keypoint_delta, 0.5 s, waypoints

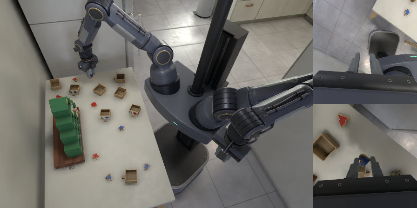R -331 942 914, 0 100 0, 56 0 83, 28. L 287 717 317, 0 100 0, -68 0 73, 25. Base. Camera 1012, 5 80 60, 100 -7 0

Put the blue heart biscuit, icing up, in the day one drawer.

R529490437486501524514501475 L500500500500500500500500500 B500500500
